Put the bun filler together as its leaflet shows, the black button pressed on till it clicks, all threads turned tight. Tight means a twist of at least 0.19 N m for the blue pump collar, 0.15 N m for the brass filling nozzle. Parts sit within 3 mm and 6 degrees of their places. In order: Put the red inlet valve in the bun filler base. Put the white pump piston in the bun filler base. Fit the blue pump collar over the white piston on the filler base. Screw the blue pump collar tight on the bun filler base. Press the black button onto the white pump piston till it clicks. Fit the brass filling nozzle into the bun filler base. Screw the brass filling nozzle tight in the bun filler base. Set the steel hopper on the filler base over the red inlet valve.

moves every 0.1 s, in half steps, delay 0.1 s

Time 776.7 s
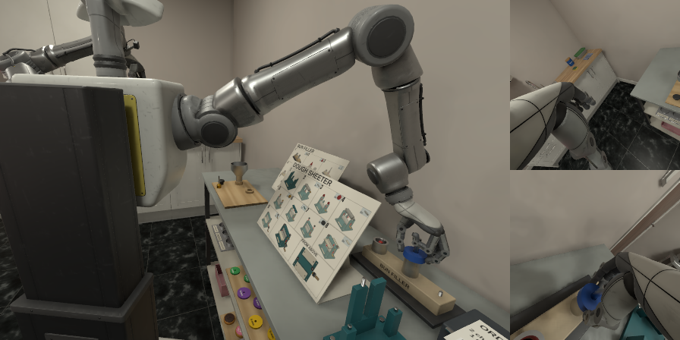C517 R611588378500600500566500425045t513519634i526580635m507581635r489544569e558463376 L365487531500600500492500400104t509510633i525388635m507387635r489387631e291477469

R498498498500610500500t501522496i499490499m500490498r500500497
R498498498500610500500t501517497i499492499m500492499r500500497
R498498498500610500500t500513498i499494499m500495499r500501497
R497500497500612500500t500509499i499496499m500496499r500501497
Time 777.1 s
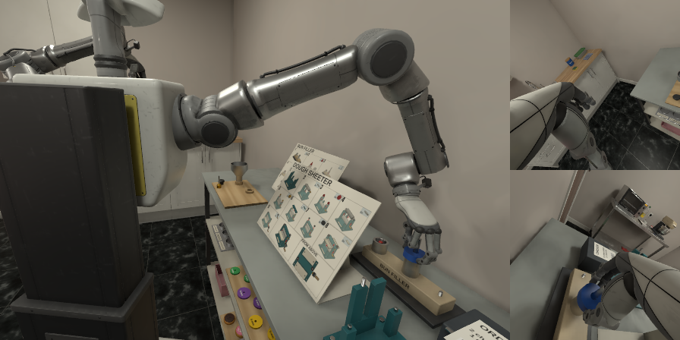C517 R611588379500600500492500400044t514520634i526580636m507581635r489543566e563472380 L365487531500600500492500400104t509510633i525388635m507387635r489387631e291477469

R497500497502612500500t500507499i499497499m500497499r500501497
R498498498502610500500t500506499m500498499r500501498
R498498500500610500500t500505500i499498500r500501500
R496500499500610500500t500507499i499497500r500500502
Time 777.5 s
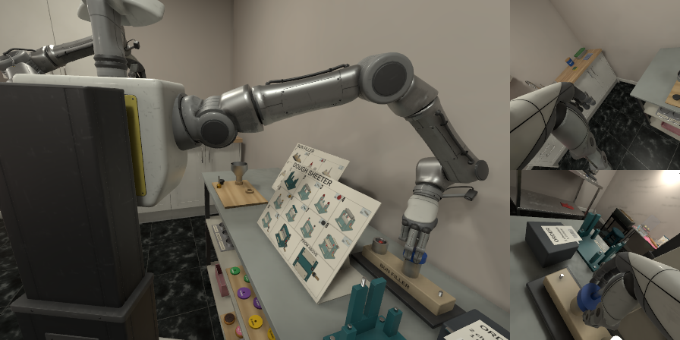C517 R611588379500600500422500438046t513519634i526581635m507581635r489545562e567482383 L365487531500600500492500400104t509510633i525388635m507387635r489387631e291477469

R496498499502612500500t500511498i499495499m500495499r500500501
R498498498502610498500t501513498i499494499r500501499
R498500498500610498500t501513498r500501498
R498498500500612498500t500513498m500495499r500501498
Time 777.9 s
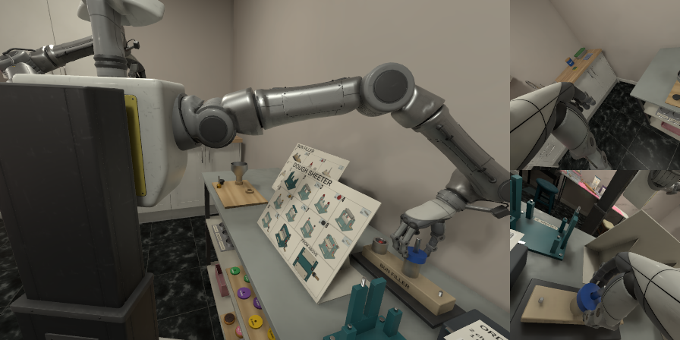C517 R611588379500600500401500515046t513519634i526581635m507581635r489545563e569488382 L365487531500600500492500400104t509510633i525388635m507387635r489387631e291477469

R498498500502612498500t500513498
R498498498502610498500t500512498r500501499
R498498500500610500500t500512498
R498498500500610500500t500512498m500496499e480446487
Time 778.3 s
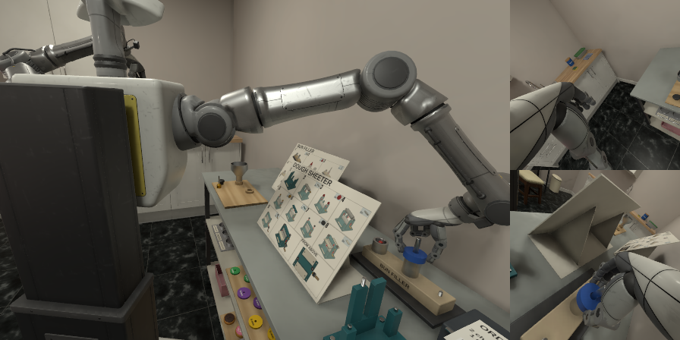C517 R611588379500600500444500583045t513519634i526581635m507580635r489546561e567482380 L365487531500600500492500400104t509510633i525388635m507387635r489387631e291477469

R498498500500612498500t500512498
R498498500501612496500t500512498i499495499
R498498498500604498500t501513499
R496498499500564500500t501513499
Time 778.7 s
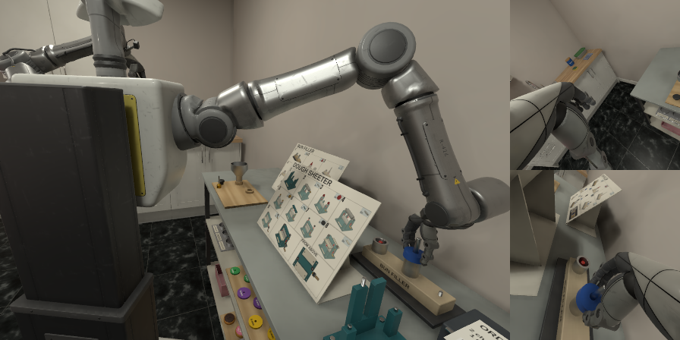C517 R611588379500600500523500597046t513518634i526580635m507580635r489547561e562470377 L365487531500600500492500400104t509510633i525388635m507387635r489387631e291477469

Rt501513499
R496498499498504500500t500512498
R496498499t500511499i499496500m500497500
Rt500510499m500498500
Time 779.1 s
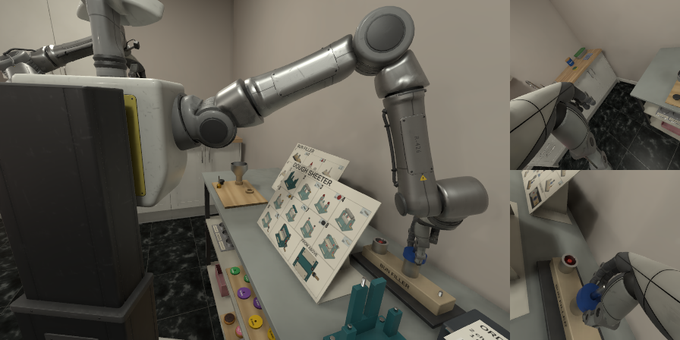C517 R611588379500600500550500587045t513518634i526580635m507580635r489547561e560465376 L365487531500600500492500400104t509510633i525388635m507387635r489387631e291477469

Rt500509499i499496500
Rt500508499i500497500r500499500
R498500500500498500500t500504500i500498500m500499500
R498498500500496500500t500501500i500500499m500499500r500501500
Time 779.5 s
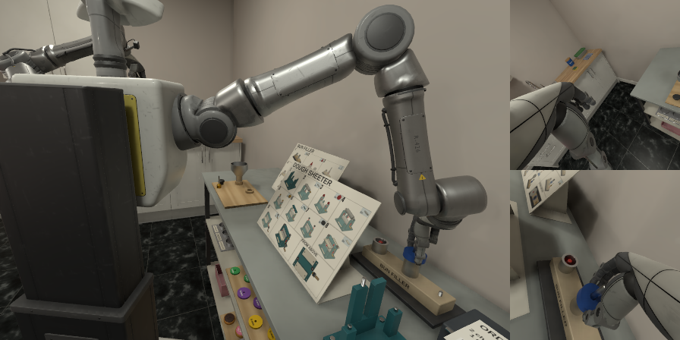C517 R611588379500600499550500587046t513518634i526581636m507581635r489547561e560465376 L365487531500600500492500400104t509510633i525388635m507387635r489387631e291477469

R498498500500472500500t500499500i500501500m500501500r500501500
R498498500500434500500
R498500500502406500500i500502500m500502500
R497500497502398502500t500500499m500502500
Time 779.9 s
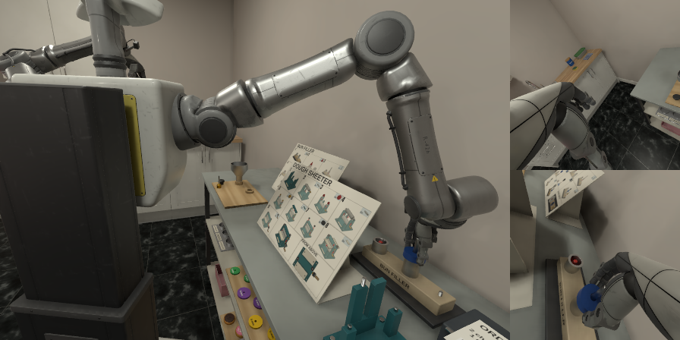C517 R611588379501600499528500596049t513516635i526582636m507581635r489547561e561468377 L365487531500600500492500400104t509510633i525388635m507387635r489387631e291477469

R497500497500398502500t499496500i500505500m500505500r500499501
R497498497500396500500t499496500i500505500m500505500r500498504
R497496497502396500500t500498500r500497507
R497496497500398502500r500497507
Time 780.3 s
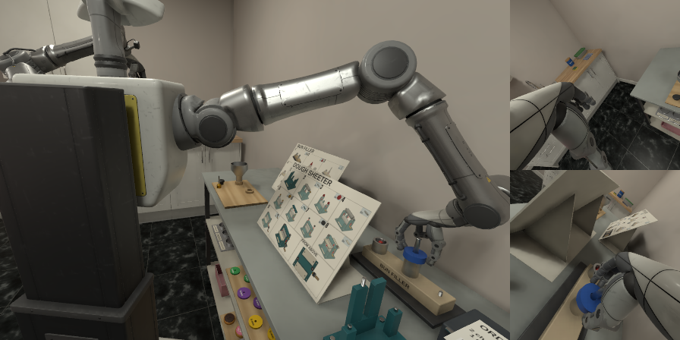C517 R611589379501600500453501588057t512513634i526586635m507586635r489546562e567480380 L365487531500600500492500400104t509510633i525388635m507387635r489387631e291477469

R498498498500398502500t500501500r500499506
R498498498500396500500t500501500
R498498498500396500500r500500502
R498496498500396500500
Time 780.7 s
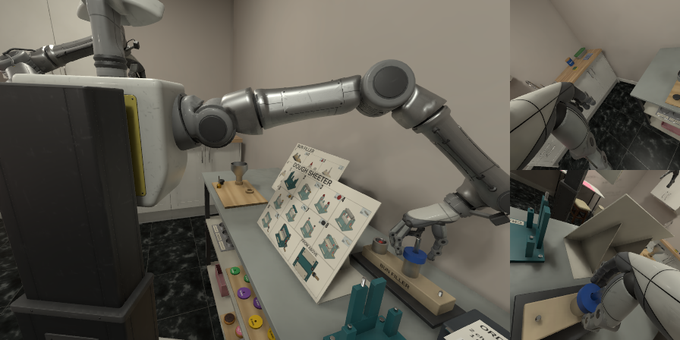C517 R611589379501600501402500522058t512513634i526588635m507587635r489544570e569487383 L365487531500600500492500400104t509510633i525388635m507387635r489387631e291477469

R500496498500398500500
R500496498498398500500r500500501
R500496498498398500500
R500496500500396500500
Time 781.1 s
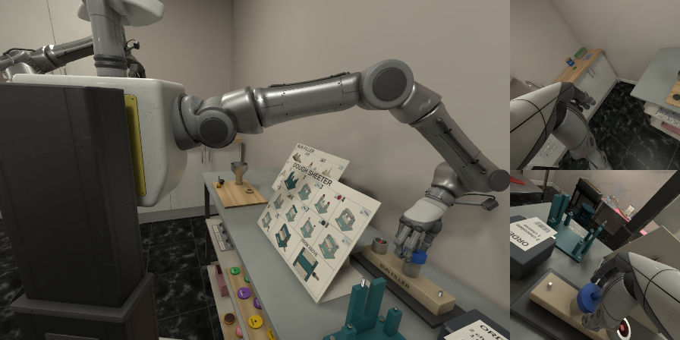C517 R611589378500600501410500457058t513514634i526588635m507587635r489544571e568484384 L365487531500600500492500400104t509510633i525388635m507387635r489387631e291477469

R498496500500396500500
R498496500498396500500
R500496500498398500500e483462478
R500498500500398500500
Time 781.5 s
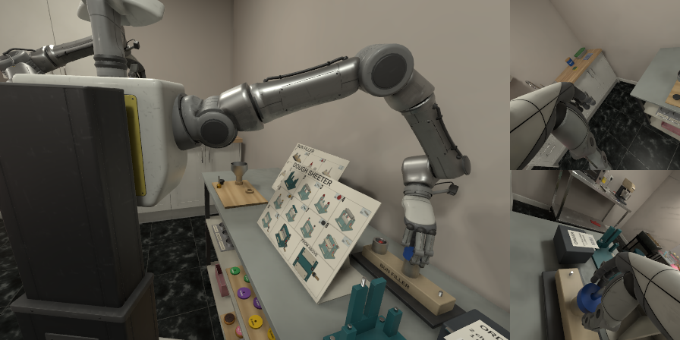C517 R611588378500600500465500406058t513514634i526588635m507587635r489544572e565475382 L365487531500600500492500400104t509510633i525388635m507387635r489387631e291477469

R500498500500396500500
R498496498500396500500
R498496500500398500500
R498498502500398498500
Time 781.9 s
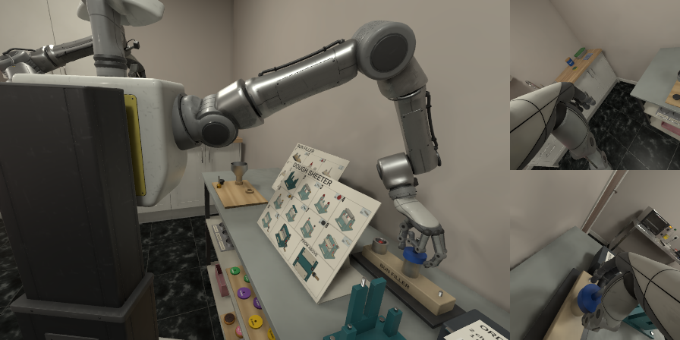C517 R611588378499600500540500408058t513514634i526588635m507587635r489544572e560466377 L365487531500600500492500400104t509510633i525388635m507387635r489387631e291477469

R496498501502420498500
R496496501502460500500
hold
R498498498
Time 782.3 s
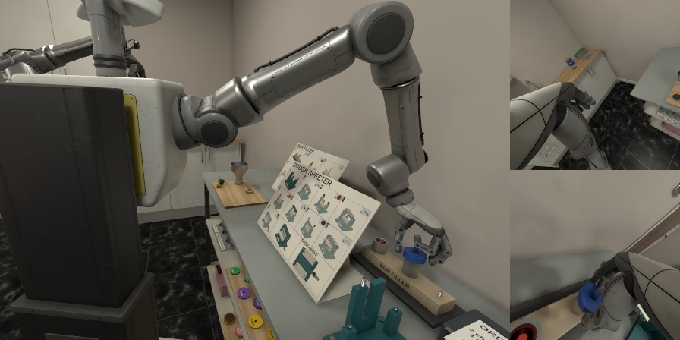C517 R611588379500600500582500443058t513514634i526588635m507587635r489544572e557461375 L365487531500600500492500400104t509510633i525388635m507387635r489387631e291477469

hold
R497498497500502500500t501503500i500496500m500496500
R496498499500504500500t501505500i500495500m500495500
R498498500500506500500i500495500m500495500
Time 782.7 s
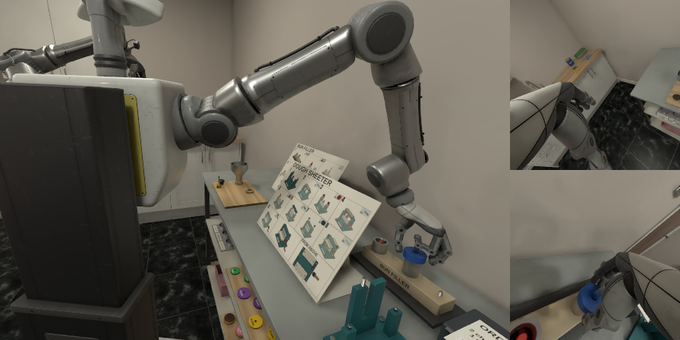C517 R611588378500600500582500443056t513514634i526587635m507587635r489544572e557461375 L365487531500600500492500400104t509510633i525388635m507387635r489387631e291477469

R498498498500508500500t501504500i500496500m500496500
R498498498500510500500t500507499i500497500m500496499r500500499
R498498498500512500500t502521496i499490498m500490497r500500497
R498498498500534498500t503534491i498485497m499485495
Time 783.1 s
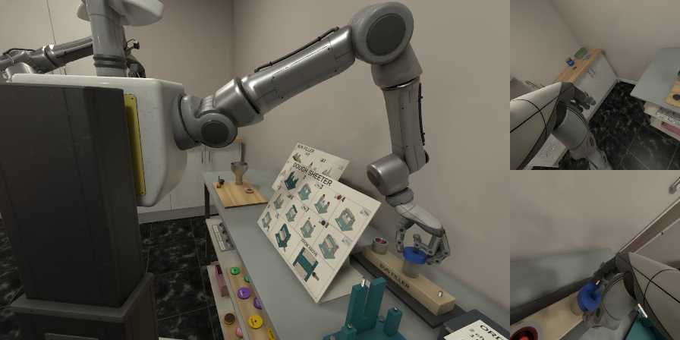C517 R611588379499600500579500438047t513518634i526582635m507582635r489544571e557461375 L365487531500600500492500400104t509510633i525388635m507387635r489387631e291477469

R498498498500572498500t502530492i498487497m499487496r500500497e515526506
R498498498500600500500t502526494r500500497
R498498498500610500500t501521496i499490499m500490498r500500497
R498498498500612500500t501516497i500492499m500492498r500500497
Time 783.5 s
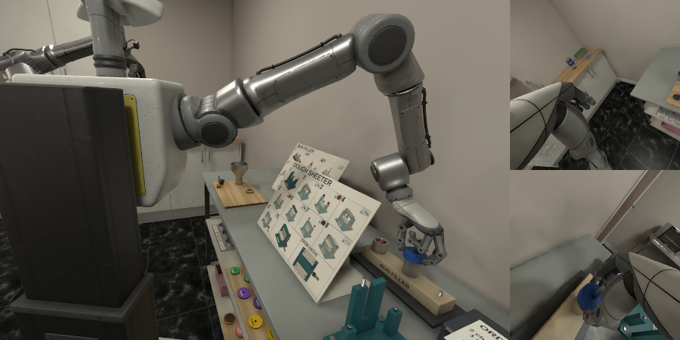C517 R611589379500600500542500409044t514520634i525580635m506580635r489544568e560466377 L365487531500600500492500400104t509510633i525388635m507387635r489387631e291477469

R498498498500610500500t500512498i500494499m500494499r500501497
R497498497500610500500t500509498i500496499m500496499r500501497
R497498497500612500500t500507499i499497499m500497499r500501497
R498498498502612500500t500506500i499498500m500498500r500501498
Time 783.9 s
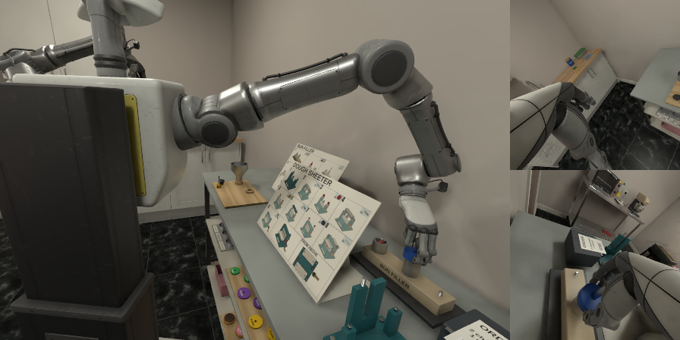C517 R611589378500600500463500407045t513519634i526580635m506580635r489545564e565476382 L365487531500600500492500400104t509510633i525388635m507387635r489387631e291477469

R498498500502610500500t500509499i499497500m500497499
R498498500502610500500t500514498i499494500m500494499
R498498500500610500500t500514498r500501499
R496498499500610500500t500513498
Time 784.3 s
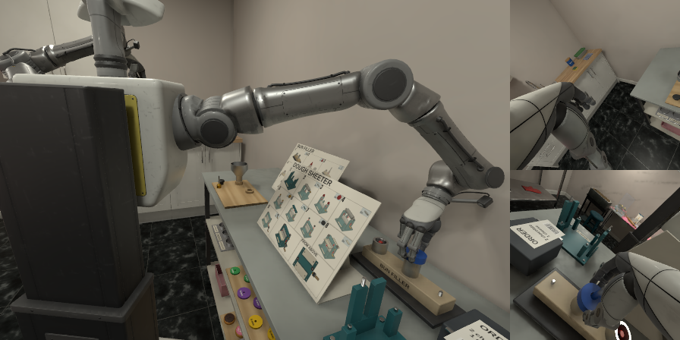C517 R611589379500600500406500465046t513519634i526581635m507581635r489545562e568485384 L365487531500600500492500400104t509510633i525388635m507387635r489387631e291477469

R496498499502610498500t500511499i500495499m500495499
R498498500502610498500t500509499i500496499m500496499
R498498500500612498500t499507499i500498499m500497499
R498498500500612498500t499506499m500498499r500499501
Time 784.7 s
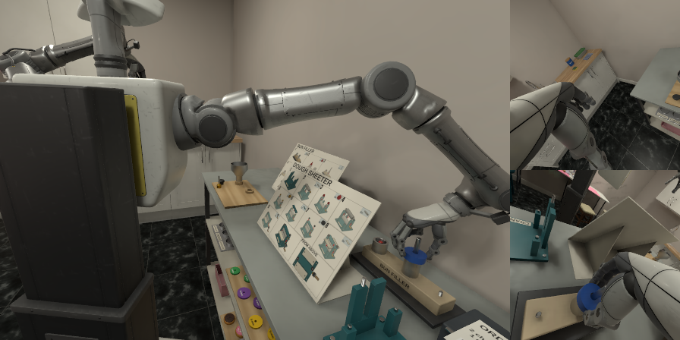C517 R611589379499600500410500544045t513518634i526580635m507580635r489546561e569487382 L365487531500600500492500400104t509510633i525388635m507387635r489387631e291477469

R498498500500610498500t499505499i499499500m500499500r500499502
R498498498500610498500t500509499i499498500m500498500r500499503
R498498498500612498500t500513498i499496499m500496499r500500501e478442487
R498498500500610498500t500515498i499495499m500495499r500501499
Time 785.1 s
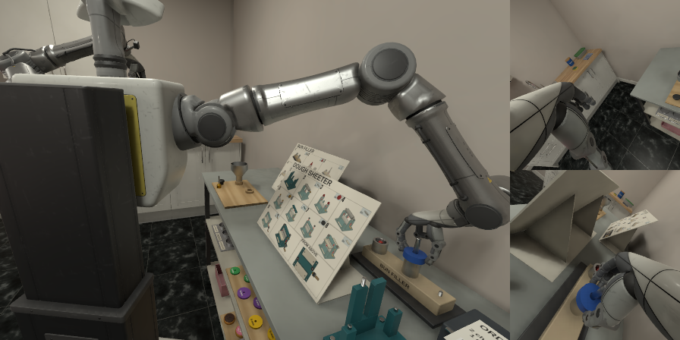C517 R611589379500600500471500596047t513518634i526581635m507581635r489545563e566478380 L365487531500600500492500400104t509510633i525388635m507387635r489387631e291477469

R498496500500610498500t500514498r500501498
R496496499500586498500t500513498r500501498
R494498501500542500500t500512498m500497499
R496498501t500511499i500496500
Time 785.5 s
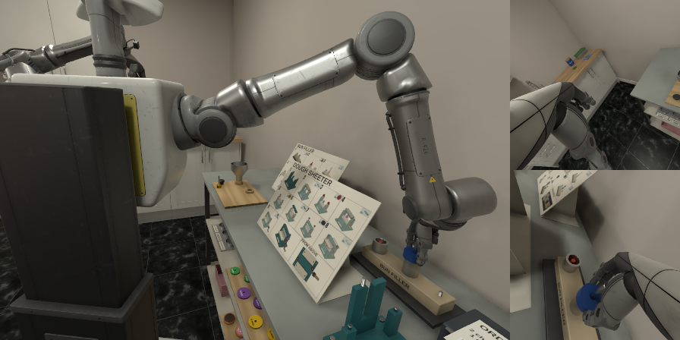C517 R611589379500600500545500589045t513519634i525580635m507580635r489546561e561467377 L365487531500600500492500400104t509510633i525388635m507387635r489387631e291477469

Rt500510499m500497499
Rt500510499
Rt500505500i500498500m500498500
R496498501500496500500t500500499i499500500m500499500
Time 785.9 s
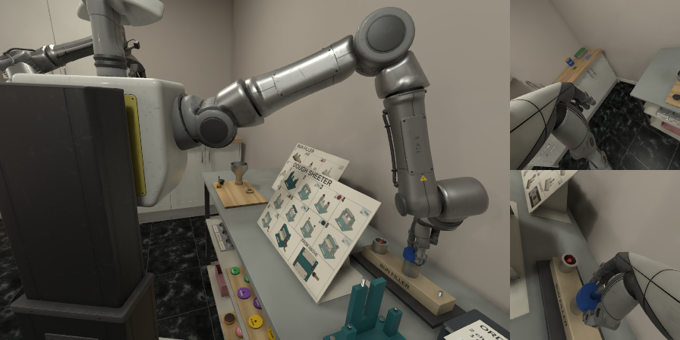C517 R611589378500600500550500587045t513518634i526581636m507580635r489547561e560466376 L365487531500600500492500400104t509510633i525388635m507387635r489387631e291477469

R498498502500472498500t500499500m500501500
R496498501500436498500i500501500
R496498499500414500500t500500501i500502500m500502500
R497500497500406502500t500499500
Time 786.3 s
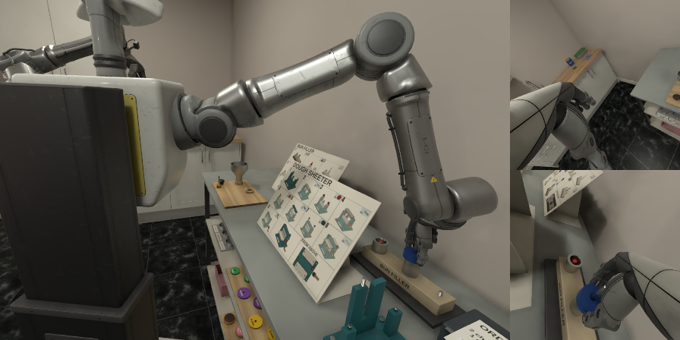C517 R611588379501600500529500596049t513516634i525581636m507581635r489547561e562469378 L365487531500600500492500400104t509510633i525388635m507387635r489387631e291477469

R498500498500404502500t499496500i500505500m500505500r500500501
R497500497500404502500t500497499i500505500m500506500r500498505
R495498497502406500500t500499500r500499506
R496498499502406500500r500499506
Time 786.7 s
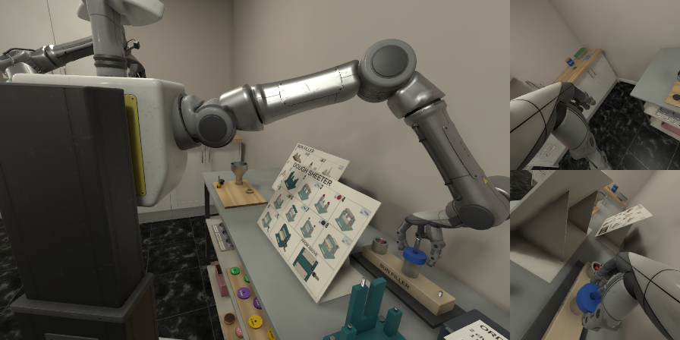C517 R611589379501600499461501592056t512513634i525586636m507585635r489546562e566479380 L365487531500600500492500400104t509510633i525388635m507387635r489387631e291477469

R496498499500406502500t500501500r500499505
R498498498500404502500r500498504
R498498498500404500500
R498498498500404500500r500499502
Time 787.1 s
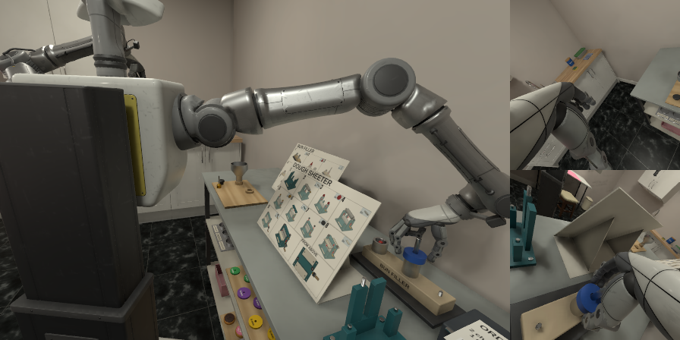C517 R611589379500600501411500545057t513514634i525587636m507588635r489544570e569487382 L365487531500600500492500400104t509510633i525388635m507387635r489387631e291477469

R498496498498426500500r500500501
R498496498498464500500
hold
hold
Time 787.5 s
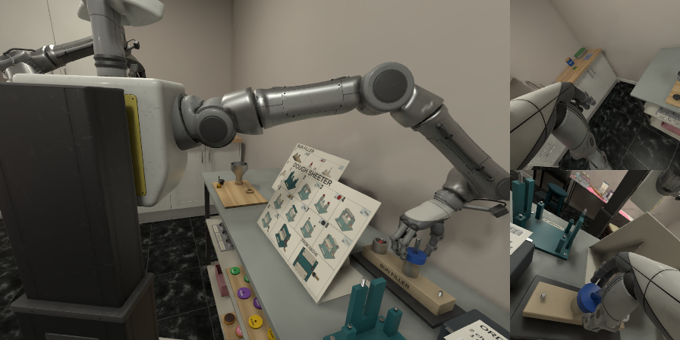C517 R611589379500600500400500496057t513514634i525587636m507588635r489543571e569487383 L365487531500600500492500400104t509510633i525388635m507387635r489387631e291477469

hold
R498498500500502500500t501503500i500497500m500496500
R498498500500506500500t501505500i500495500m500495500
R498498500500508500500m500495500
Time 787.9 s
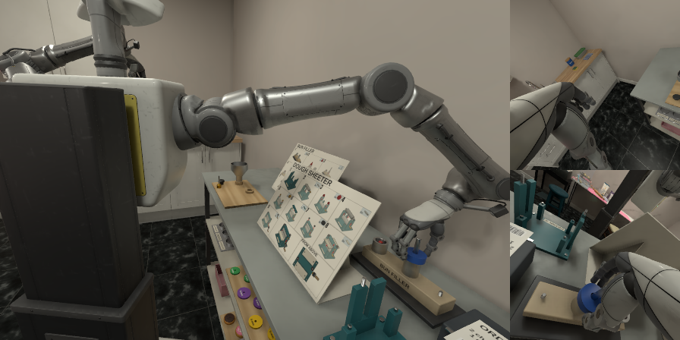C517 R611589379500600500400500496056t513514634i525587636m507587635r489543571e569487383 L365487531500600500492500400104t509510633i525388635m507387635r489387631e291477469

R498498498502506500500t501504500i500495500m500495500
R498498498502506500500t500499500i500495500m500495500
R498498498500508500500i500498500m500495500
R498498498500514500500t500504499i500498499m500498499
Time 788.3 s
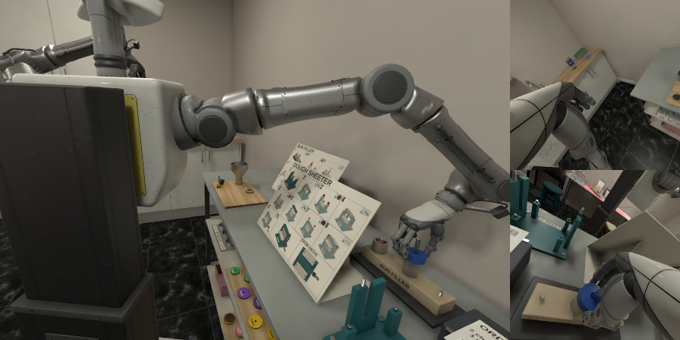C517 R611589379500600500400500501047t513518634i525582636m507581636r489543571e569488383 L365487531500600500492500400104t509510633i525388635m507387635r489387631e291477469

R498498500500524500500t501512499i500495499m500495498r500500497
R498498500500548498500t501519497i499491498m500492497
R498498500500570498500t501519497m499491498r500500497
R498496498500580500500t501519497i499490499m499490498r500500497
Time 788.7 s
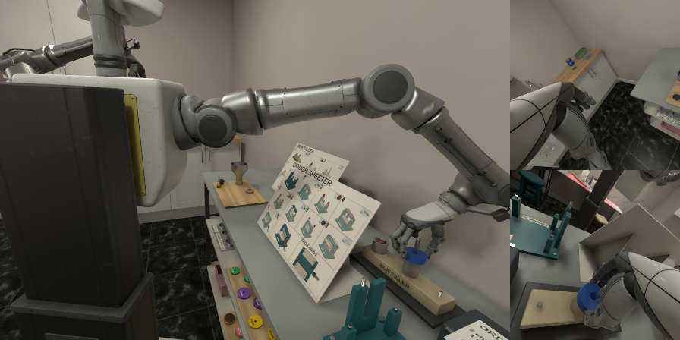C517 R611589379500600500402500522045t513519634i526581635m507580635r489543569e569488382 L365487531500600500492500400104t509510633i525388635m507387635r489387631e291477469

R498496498500582500500t501519497r500500497
R496498499500582498500t501519496m500490497r500500497
R498498500500580498500t501519496i499490498r500501497
R498498498502570498500t501519496r500501497
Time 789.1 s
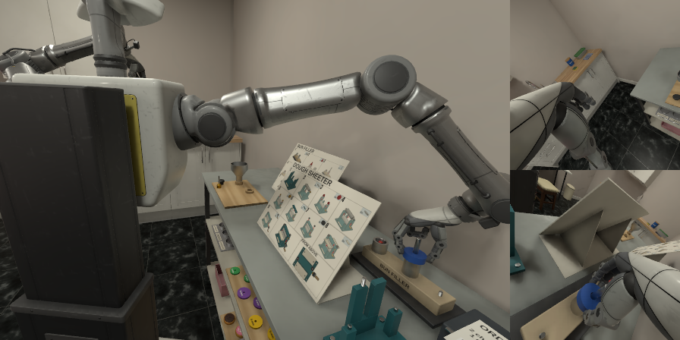C517 R611589379500600500433500574044t513519634i526580636m507580635r489543566e568484381 L365487531500600500492500400104t509510633i525388635m507387635r489387631e291477469

R497498497500560498500t501520496r500501497
R497496497500556500500t501520496r500501497
R496496499500556500500t501520496e488468491
R496498499500556498500t501520496r500501499
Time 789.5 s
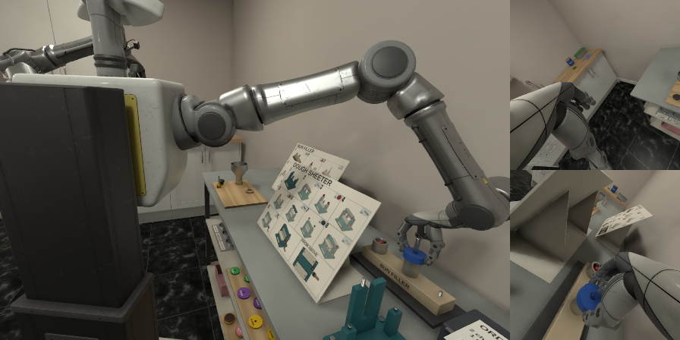C517 R611589379500600500474500597044t513519634i527579635m507579635r489545562e566478380 L365487531500600500492500400104t509510633i525388635m507387635r489387631e291477469

R498496500500558498500t501520496r500502499
R498496500500558500500t501520496m500492498
R498498500500558500500t501520497
R496498499500556498500t502520496i497491498
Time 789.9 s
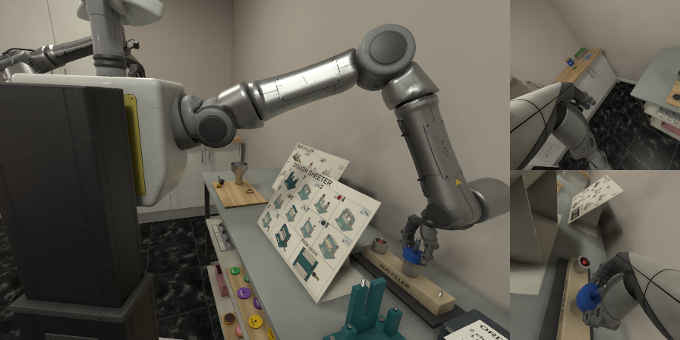C517 R611589379500600500516500599044t513519634i527579635m507579635r489547560e563471378 L365487531500600500492500400104t509510633i525388635m507387635r489387631e291477469

R496498499498552498500t502520496m499492498
R498498498498534500500t502520496
R498500500500514500500t502520496
Rt502520496
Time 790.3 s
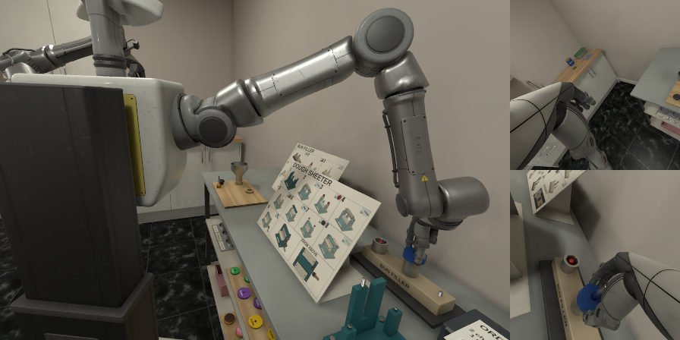C517 R611589379500600500548500588045t513519634i526579635m507580635r489547560e560466377 L365487531500600500492500400104t509510633i525388635m506387635r489387631e291477469

Rt502520496
Rt501515498i498494499m500493498
Rt500505500i499498500m500497500
Rt500499500i500501500m500501500
hold
R498498498i500501500m500501500
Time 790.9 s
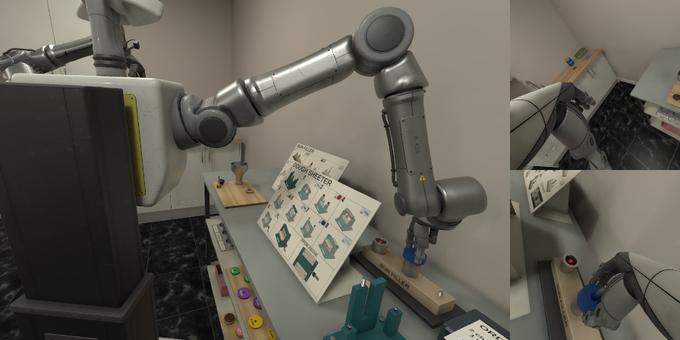C517 R611589379500600500549500587047t513517634i526580635m507581636r489547560e560466377 L365487531500600500492500400104t509510633i525388635m507387635r489387631e291477469

R498498498t500500499i500501500m500501500
Rt500498500i500503500m500503500
Rt499495500i500507500m500506500r500498503
Rt499496500i499506500r500497507
Rt500499500r500497507
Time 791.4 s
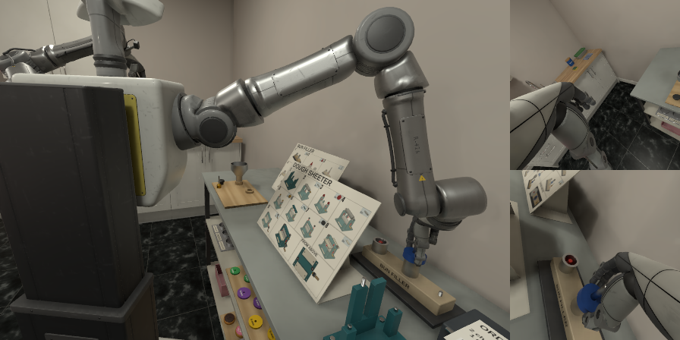C517 R611589379500600500549500587054t513514634i527584635m507584636r489547561e560466377 L365487531500600500492500400104t509510633i525388635m507387635r489387631e291477469

Rt500501500r500498507
Rt500502500
Rr500500503
hold
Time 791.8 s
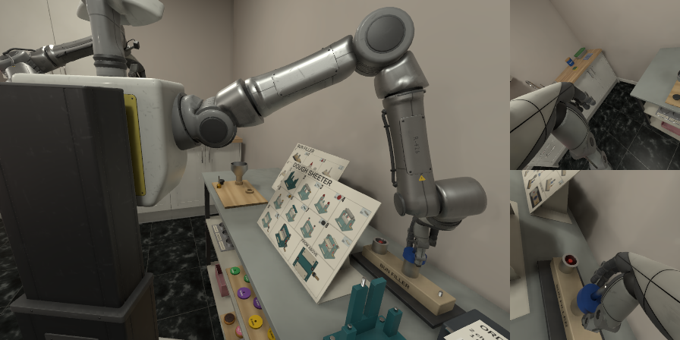C517 R611589379500600500549500587058t512513634i526588635m507588636r489543569e560466377 L365487531500600500492500400104t509510633i525388635m507387635r489387631e291477469

Rr500500501
R498498498500492500500r500500501
R500498500500456498500
R500498500500414498500
R497500497500394502500
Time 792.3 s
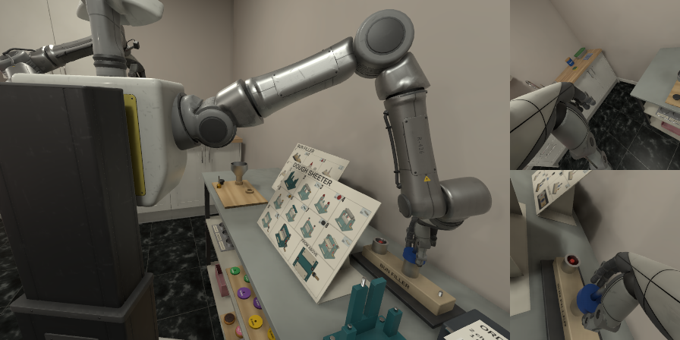C517 R611589379501600500537500593057t513514634i526588635m507588636r489543571e561468377 L365487531500600500492500400104t509510633i525388635m506387635r489387631e291477469

R497500495500390502500
R497498497500390502500
R495494497500396502500
R497480497502426502500
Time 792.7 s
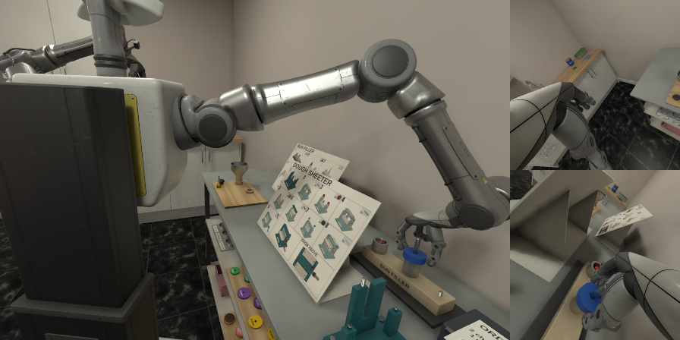C517 R611589379501600500459501591057t513514634i526588635m507588636r489543571e566480380 L365487531500600500492500400104t509510633i525388635m507387635r489387631e291477469

R497460497502458502500
R497442497500466500500
R498432502500464500500
R493432511500464502500
